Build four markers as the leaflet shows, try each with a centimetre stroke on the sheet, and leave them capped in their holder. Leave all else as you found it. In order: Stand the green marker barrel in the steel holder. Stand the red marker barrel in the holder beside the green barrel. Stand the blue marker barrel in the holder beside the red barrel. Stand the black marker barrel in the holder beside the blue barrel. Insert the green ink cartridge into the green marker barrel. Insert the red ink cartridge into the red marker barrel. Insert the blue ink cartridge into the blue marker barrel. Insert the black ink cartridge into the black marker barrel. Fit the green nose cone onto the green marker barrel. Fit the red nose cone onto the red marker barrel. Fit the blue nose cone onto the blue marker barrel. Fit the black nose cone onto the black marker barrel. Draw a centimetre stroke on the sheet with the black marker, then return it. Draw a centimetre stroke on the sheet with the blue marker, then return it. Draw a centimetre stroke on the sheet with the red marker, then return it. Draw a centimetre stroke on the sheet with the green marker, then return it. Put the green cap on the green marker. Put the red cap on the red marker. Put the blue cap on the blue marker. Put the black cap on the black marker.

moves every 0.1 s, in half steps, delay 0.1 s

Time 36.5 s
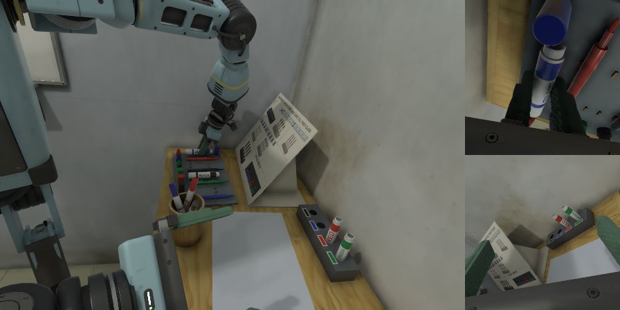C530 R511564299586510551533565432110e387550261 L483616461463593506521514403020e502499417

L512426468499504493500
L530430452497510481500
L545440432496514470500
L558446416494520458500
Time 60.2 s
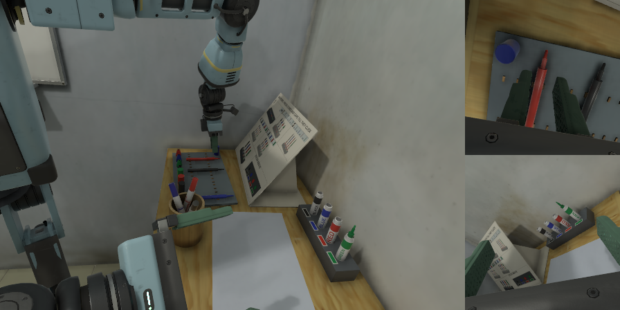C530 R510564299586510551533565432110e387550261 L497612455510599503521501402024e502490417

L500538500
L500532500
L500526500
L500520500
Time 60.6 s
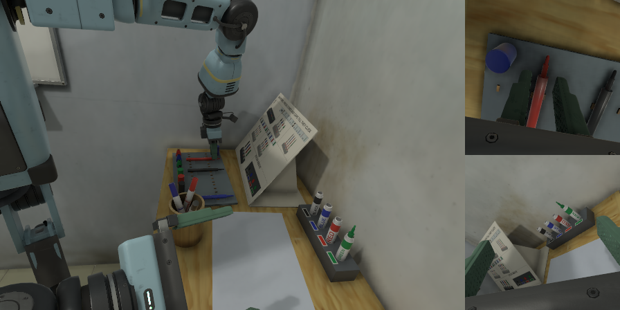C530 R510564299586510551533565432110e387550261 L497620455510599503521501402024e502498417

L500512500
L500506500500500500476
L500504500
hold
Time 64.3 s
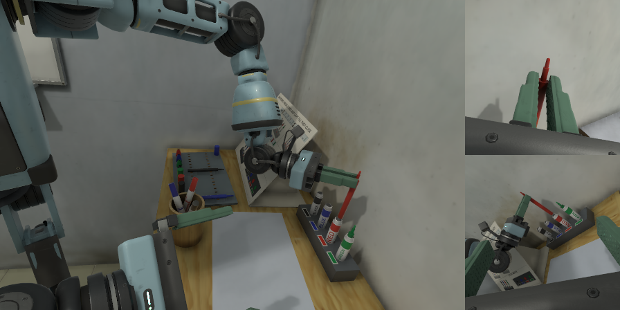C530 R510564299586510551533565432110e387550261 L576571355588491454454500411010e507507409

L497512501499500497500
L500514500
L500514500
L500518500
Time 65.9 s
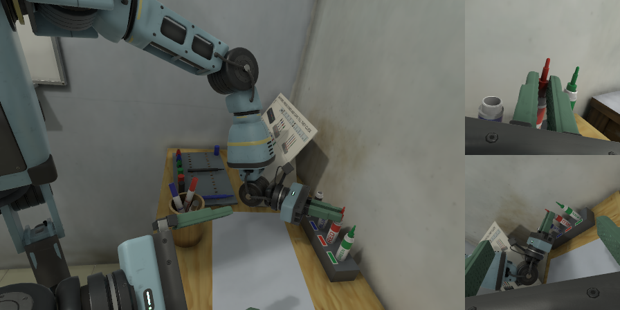C530 R510564299586510551533565432110e387550261 L576595355588491453453500412010e505529400

hold
hold
L497498503
L479488513
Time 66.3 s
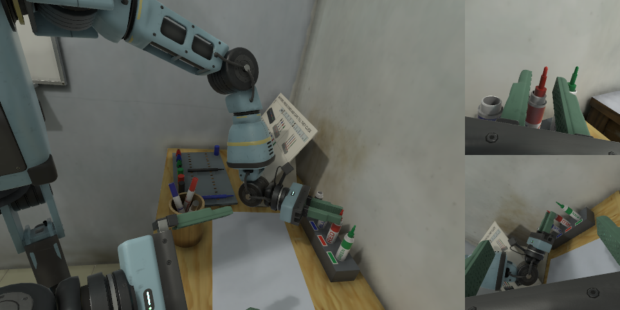C530 R510564299586510551533565432110e387550261 L575595355588490454453500412024e505529400

L460478526499496506500
L452478540498486525500
L454482550497474542500
L455488553497468553500
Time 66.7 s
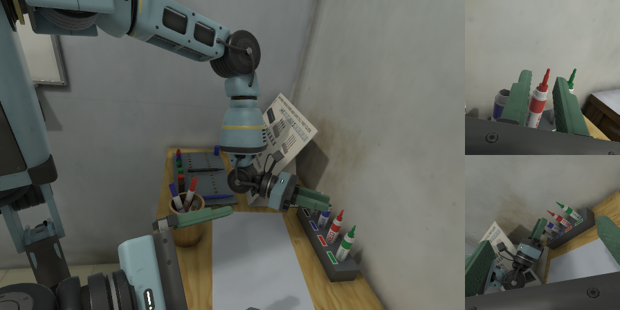C530 R510564299586510551533565432110e387550261 L566591363593506463464492407024e506515408

L458494552494466559500
L458498552493464560500
L454498550495464561500
L450498550495466561500
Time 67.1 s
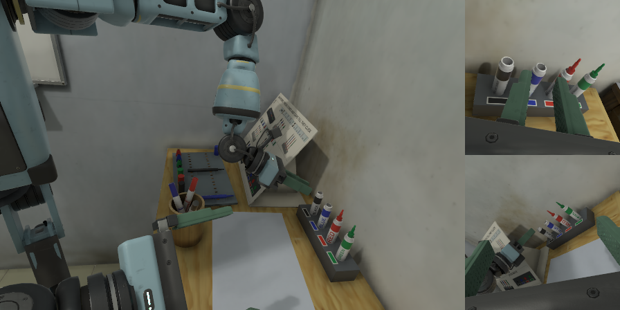C530 R510564299586510551533565432110e387550261 L558590373590540484491480402024e505500413

L445498550496466564500
L439504550496470564500e471420518
L430508550497474566500e473424508
L419516552498480569500e485426489
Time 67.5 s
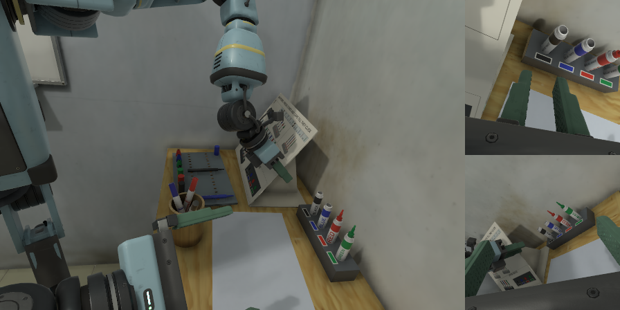C530 R510564299586510551533565432110e387550261 L545590384564576501524482405024e500481417

L409522548499490567500
L413530539497502558500
L419538530497510547500
L425540527498514540500
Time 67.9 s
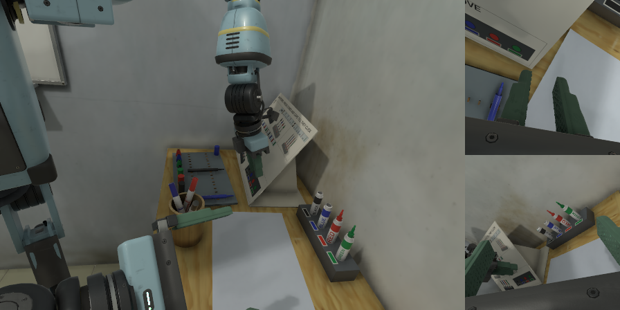C530 R510564299586510551533565432110e387550261 L524596394521598502533495406024e501468410

L433542523498514536500
L444544519498514530500
L452546516499512523500
L464548513499508517500
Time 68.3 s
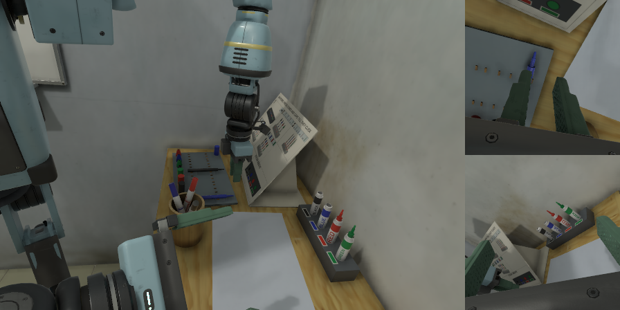C530 R510564299586510551533565432110e387550261 L512605399499600500523500403024e508473400

L479548508500504511500
L492536503
L497516501
L500502500
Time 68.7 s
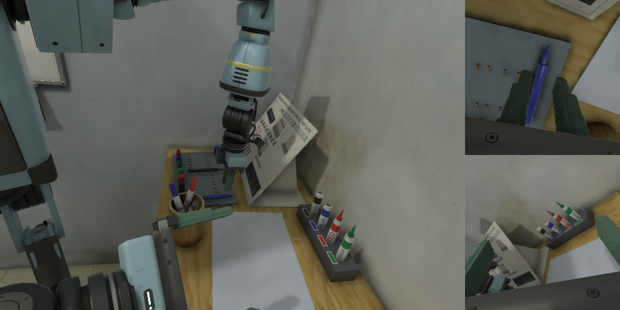C530 R511564299586510551533565432110e387550261 L509613400494600500522501402024e511481399

hold
hold
L500510500500502500500
L500528500
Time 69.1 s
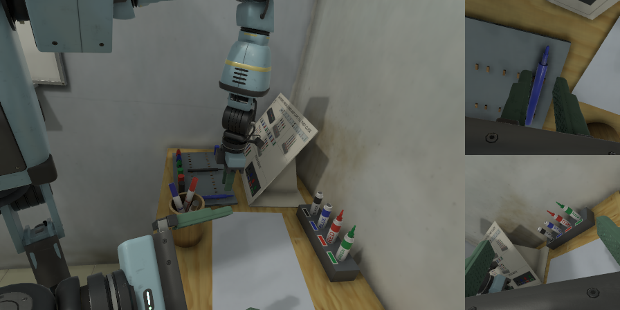C530 R510564299586510551533565432110e387550261 L509613400494600500522501402024e511481399

L500536500
L500534500
L500528500
L500524500
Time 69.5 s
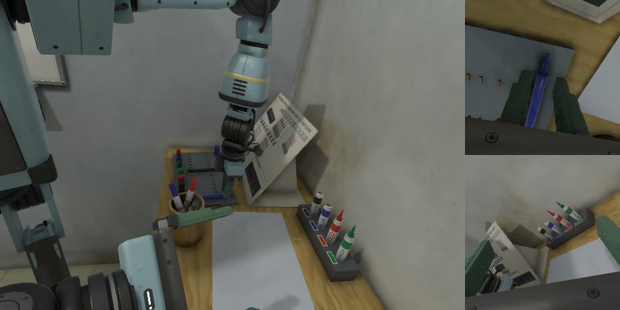C530 R510564299586510551533565432110e387550261 L509620400494600500521501402024e511487400

L500516500
L500510500498500499476
hold
L501502498500500500500
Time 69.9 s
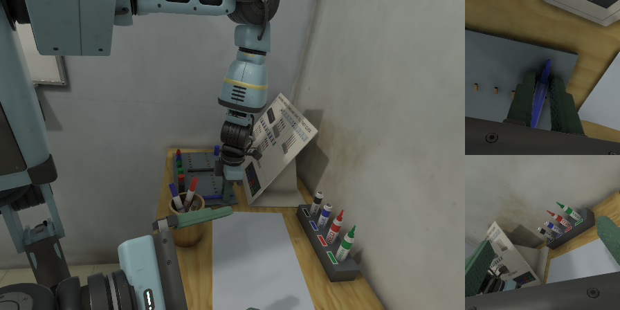C530 R510564299586510551533565432110e387550261 L509623400494600499521500402011e511491402

hold
L500500500
L500484500
L500460500
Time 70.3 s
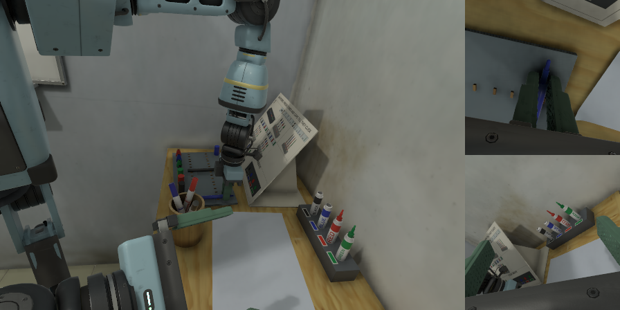C530 R510564299586510551533565432110e387550261 L509623400494600500521501402010e511491402

L505438498501500498500
L509424495500502496500
L519432491501502487500
L530454487502504479500
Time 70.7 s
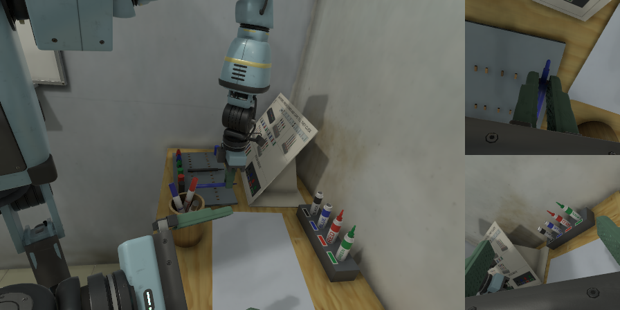C530 R510564299586510551533565432110e387550261 L511608398499600500520500402010e508476402

L538468484504504476500
L543472482505506474500
L561470474506508461500e479496532
L583466464508512447500e481512533
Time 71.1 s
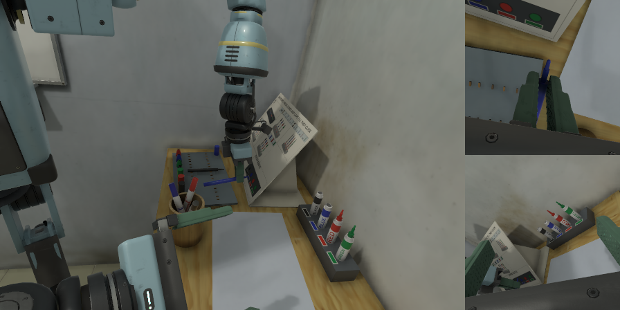C530 R510564299586510551533565432110e387550261 L519602395517599503516500401010e504472408

L593462455509512439500e489528530
L597458453508512436500
L599452451509510434500
L595452452511504435500
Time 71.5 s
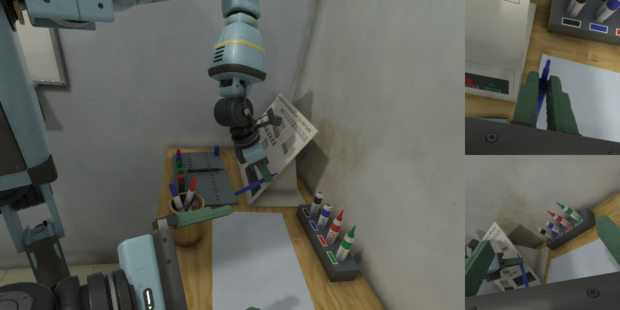C530 R510564299586510551533565432110e387550261 L542592384563578505506502400010e502479414

L593446451513496436500
L592440455513490436500
L585440460513478440500
L574438465510466446500
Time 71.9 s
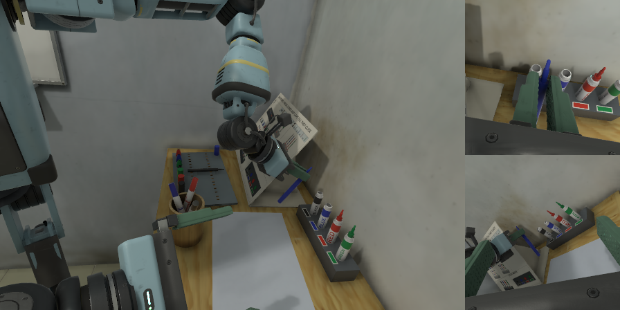C530 R510564299586510551533565432110e387550261 L559581376588545514513506401010e505491413

L564440469510460452500
L555446474508456456500
L538472482505464467500
L523500488504478480500
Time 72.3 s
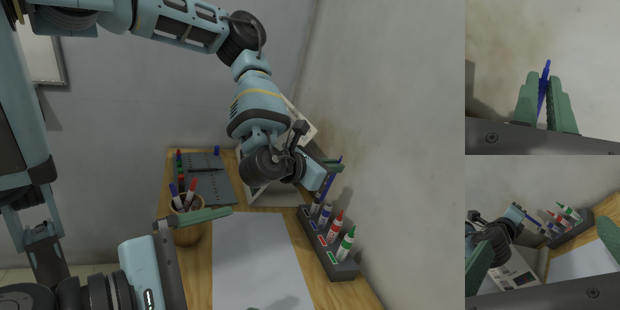C530 R510564299586510551533565432110e387550261 L573569368589510545545502411010e508516403

L511510496502490490500
hold
hold
hold
hold
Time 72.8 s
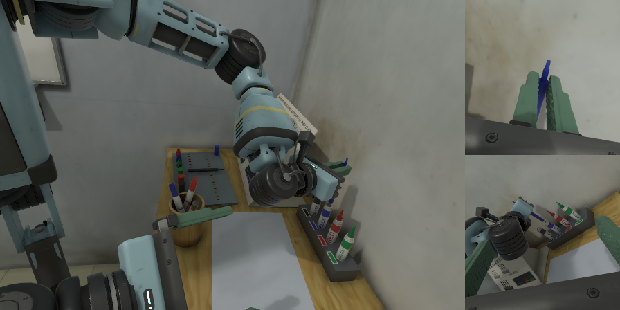C530 R510564299586510551533565432110e387550261 L575570368587506549549500413010e508521400

hold
L500506500
L499512502
L500514500
L500514500
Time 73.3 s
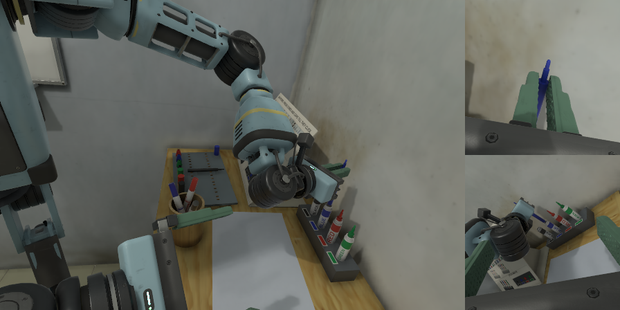C530 R510564299586510551533565432110e387550261 L575572368587506549549501413010e508521400

L500514500
L500518500
L500534500
L498554499
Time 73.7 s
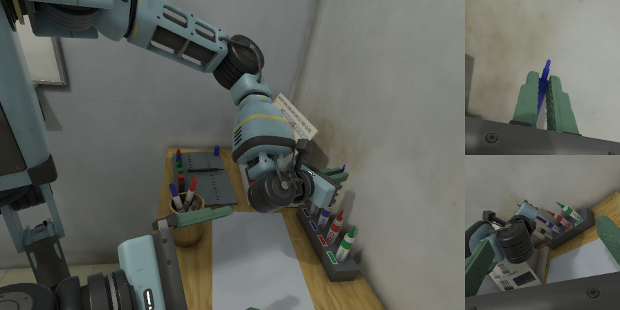C530 R510564299586510551533565432110e387550261 L575575368587506549549500413010e508524399

L498572499
L498580499
L498568499
L500548500
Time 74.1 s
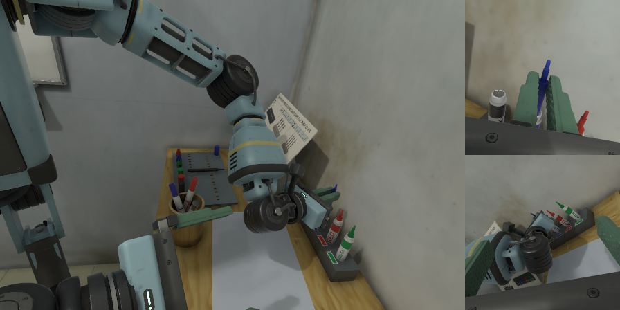C530 R510564299586510551533565432110e387550261 L574591368587506549549500413010e506534394

L500526500
hold
hold
hold
L500500500500500500514
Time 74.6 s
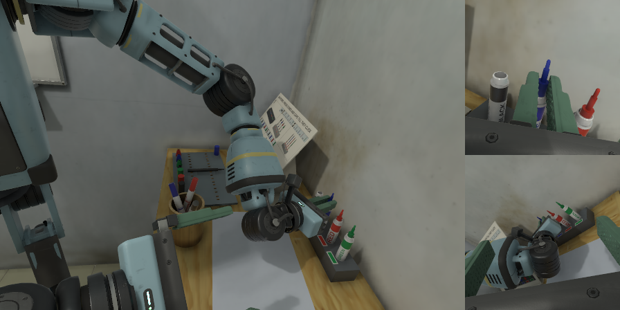C530 R510564299586510551533565432110e387550261 L574595368587506548549500413010e504538392

hold
hold
hold
L489492495e506490501
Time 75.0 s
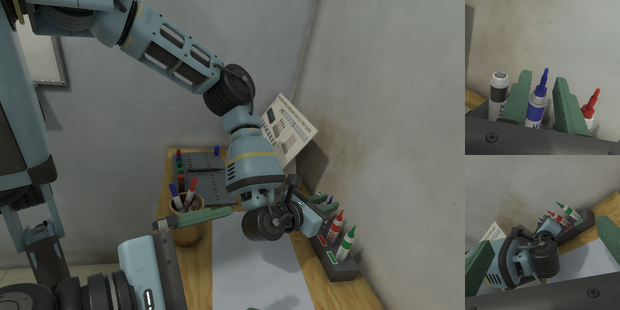C530 R510564299586510551533565432110e387550261 L574595368587506548548500413024e504538392

L468480484499500502500
L450478494494502513500
L437490521488506534500
L430502546482508551500
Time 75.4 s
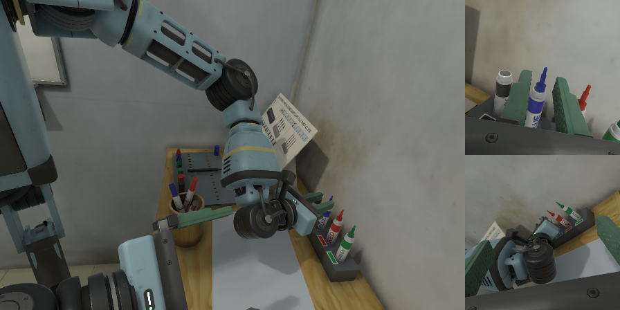C530 R510564299586510551533565432110e387550261 L566592367587514547547501412024e506529398

L427508558478510560500
L425512561477510564500
L421512562475510568500
L417514566475508568500
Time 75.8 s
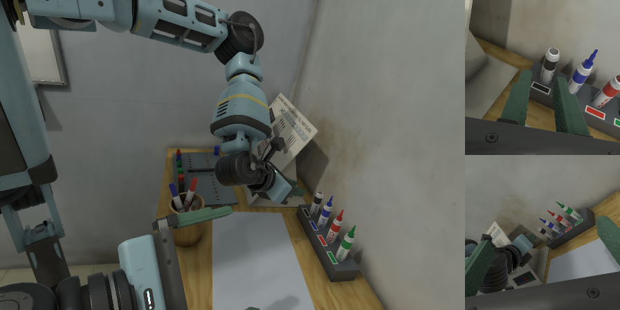C530 R510564299586510551533565432110e387550261 L553594377577551537540506408024e507508409

L414512574478508567500e475358518
L410514583477508564500e464380517
L406514592476508561500e466404509
L405518603478508556500e475430498
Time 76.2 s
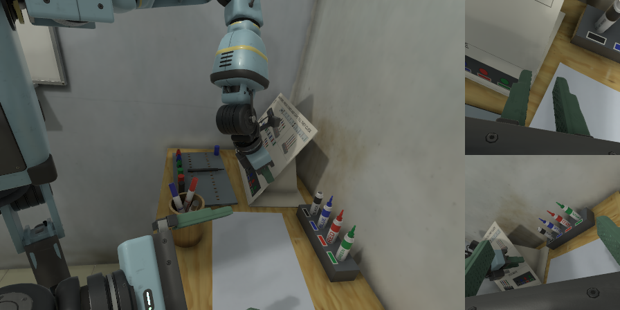C530 R510564299586509551533565432110e387550261 L534596393546586521531507405024e502479413

L414514609482506547500e483456499
L417520610485506539500
L423520613488506534500
L427528608489504530500
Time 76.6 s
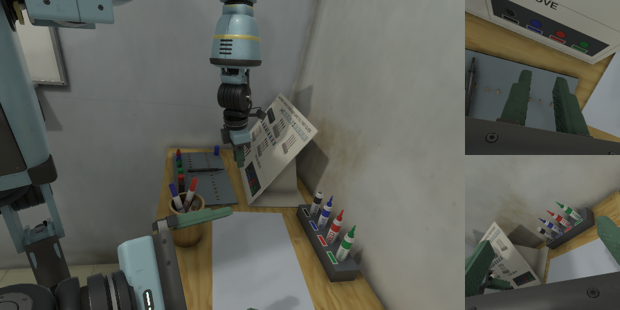C530 R510564299586510551533565432110e387550261 L515600415514599507524503403024e498469414

L438536593492504525500
L454544567495502517500
L474550535498502510500
L493540512
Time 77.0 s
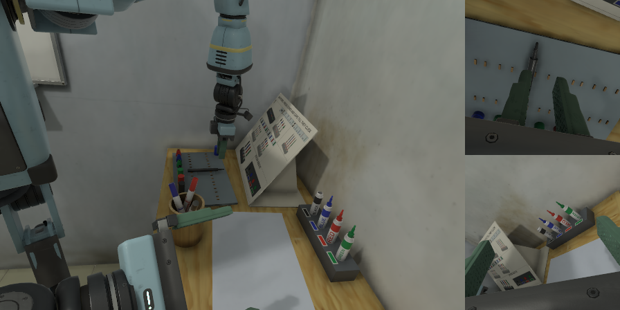C530 R510564299586510551533565432110e387550261 L502607435496600500521500402024e497477420

L498520504
hold
hold
hold
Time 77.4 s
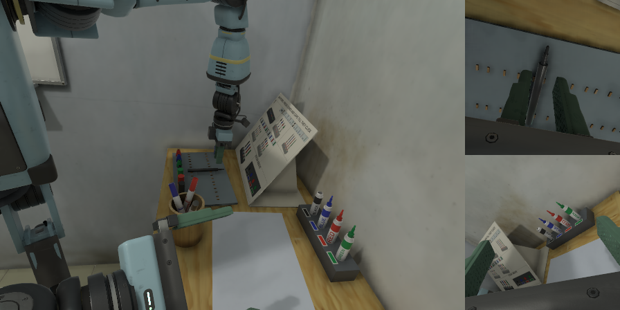C530 R510564299586510551533565432110e387550261 L501613436494600499521501402024e497482421

L500518500
L500534500
L501538498
L500534500
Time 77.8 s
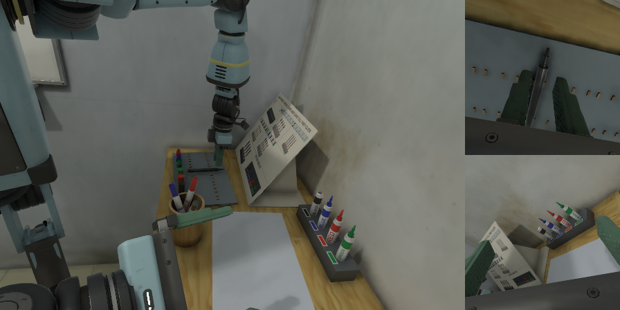C530 R510564299586510551533565432110e387550261 L501616436494600499521501402024e498486421

L500526500
L500520500
L500512500
L500508500500500500476
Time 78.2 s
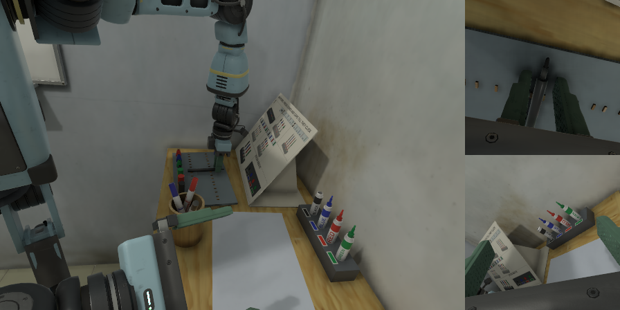C530 R510564299586510551533565432110e387550261 L501623436494600499521501402024e499492421

hold
hold
hold
L500494500
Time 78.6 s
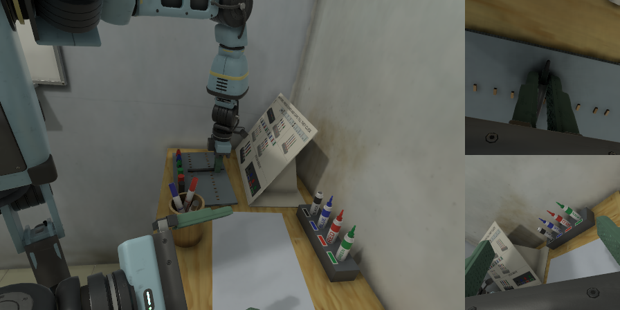C530 R510564299586510551533565432110e387550261 L501623436494600500521501402011e499493421

L500474500
L500448500
L502428494501498498500
L510420487503498493500
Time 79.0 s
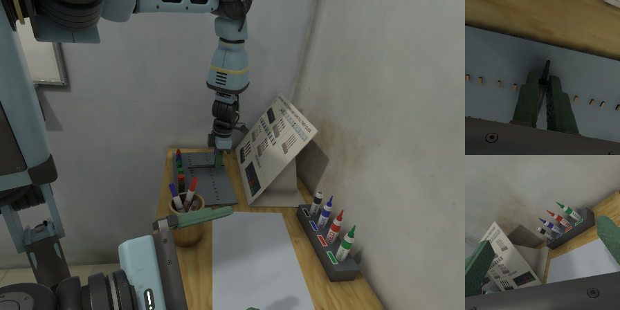C530 R511564299586510551533565432110e387550261 L501617437494600500521501402010e498487421

L530422467507496479500
L549426447511494465500
L566430428516494453500
L574434419521492446500e441478542
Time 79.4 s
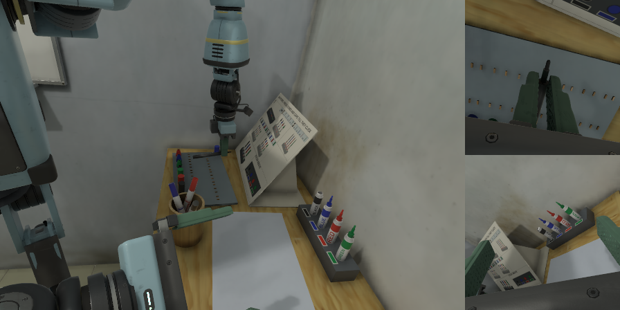C530 R510564299586510551533565432110e387550261 L507601430509599505524503403010e491470422

L580436415522490444500
L586436417521490442500
L594438419522492440500
L601444422522492440500e546574489
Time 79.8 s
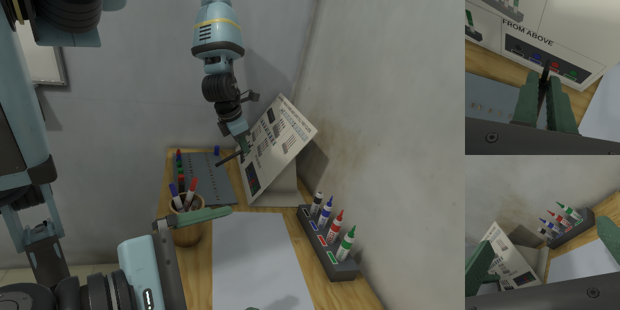C530 R510564299586510551533565432110e387550261 L526585410551582524533507406010e486472428

L606450426522492440500e561588474
L610454428522490440500
L613460431521490442500
L614464434522492444500
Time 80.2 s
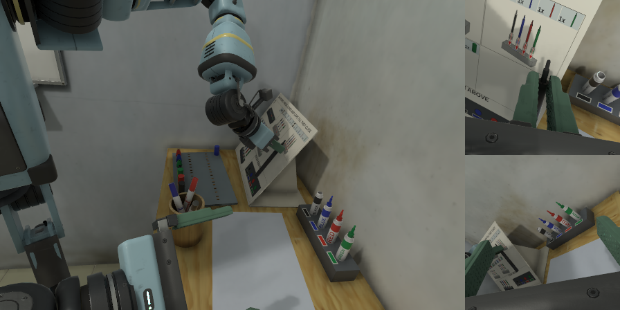C530 R510564299586510551533565432110e387550261 L549574394578549539542505409010e499490420

L605468439520492448500
L591476446518492453500
L562498462512496466500
L536516476509498480500
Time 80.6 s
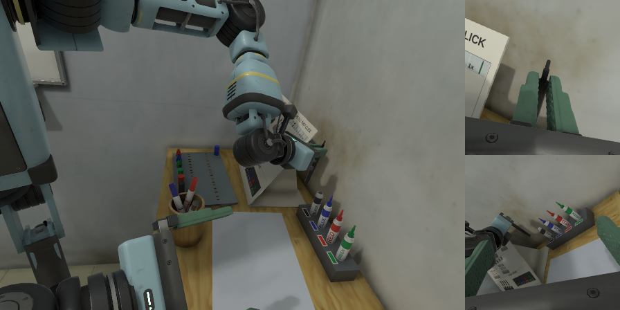C530 R510564299586510551533565432110e387550261 L568568384586516548548502412010e507503409

L515518491
hold
L500502500
hold
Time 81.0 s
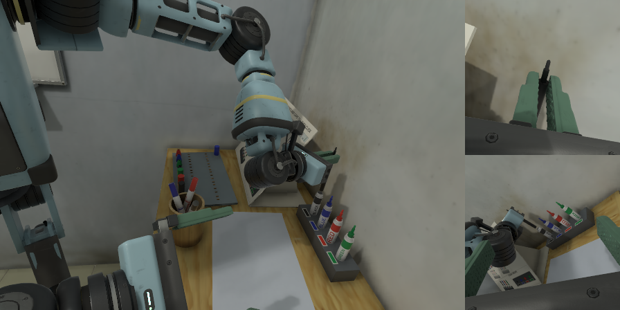C530 R510564299586510551533565432110e387550261 L573570381587506549549501413010e509510403

L500502500
L502508501
L502514501499502502500
L500514500
L500512500
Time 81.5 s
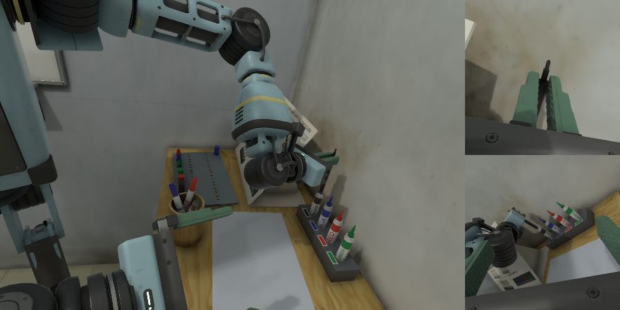C530 R510564299586510551533565432110e387550261 L573571381587507548548501413010e510510403

L501514498
L501514498
L500508500
hold
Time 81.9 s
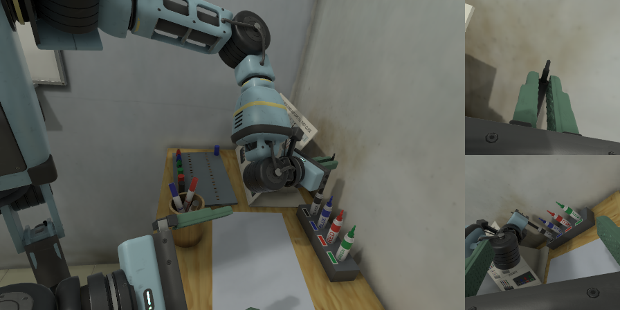C530 R510564299586510551533565432110e387550261 L573574380587507548548501412010e510512402

hold
L500526500
L500552500
L499574497
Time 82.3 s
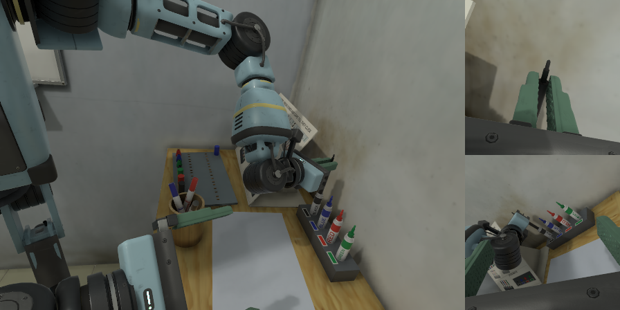C530 R510564299586510551533565432110e387550261 L573577381587507548548501412010e510513401

L499580497498498499500e504550456
L498568499
L499546497
L498526499
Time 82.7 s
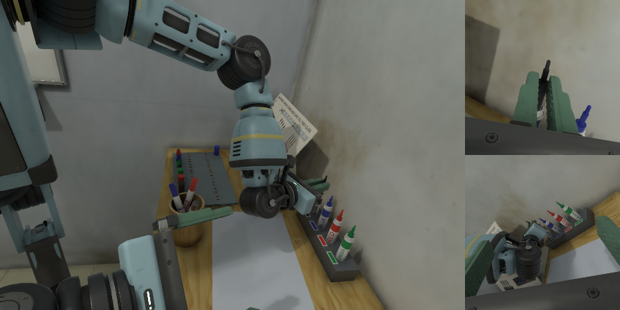C530 R511564299586510551533565432110e387550261 L573593380587506549549500413010e510525392

hold
hold
hold
L500498500500500500514
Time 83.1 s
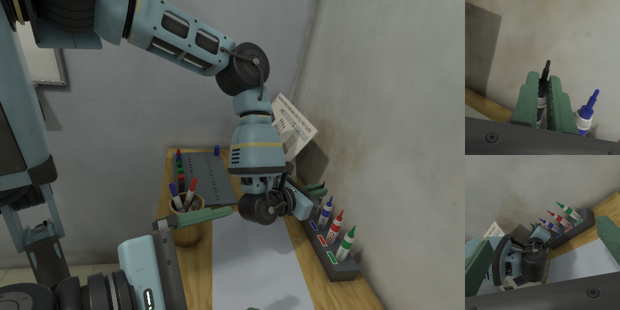C530 R510564299586510551533565432110e387550261 L573595380587507549549500413010e510526391

hold
hold
hold
L489494495
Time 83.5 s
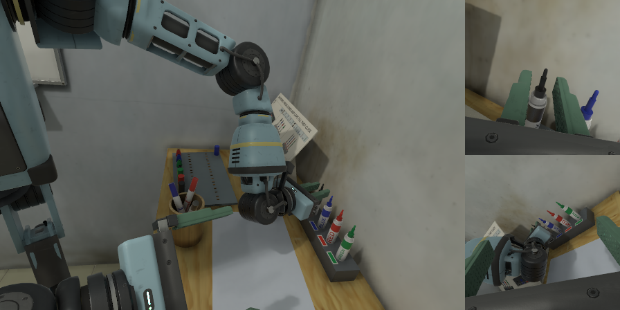C530 R510564299586510551533565432110e387550261 L573595380587507549549500413024e510526391

L471482485
L451468492495494502500
L434460513484484506500
L419454537476474511500
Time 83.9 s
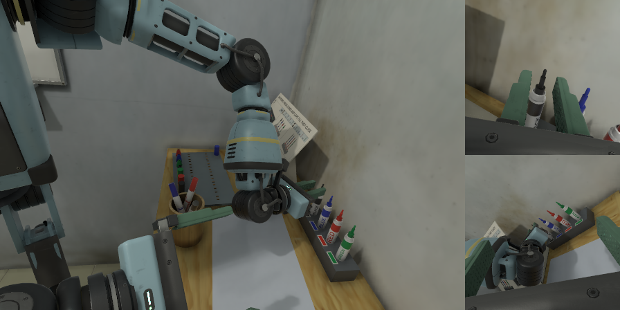C530 R510564299586510551533565432110e387550261 L567591379586508550550499414024e510523394

L408450556467468516500
L402448565462464516500
L400448566462460516500
L398452565462458518500
